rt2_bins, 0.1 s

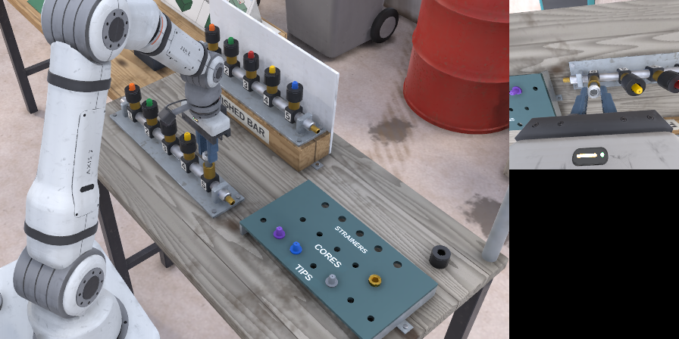R 461 211 125, -1 0 -100, -7 100 0, 23. Base. Camera -29 -668 1048, 41 59 -70, 82 -58 -1

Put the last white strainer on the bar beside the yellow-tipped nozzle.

0 128 128 123 128 128 128 255 128 128 128
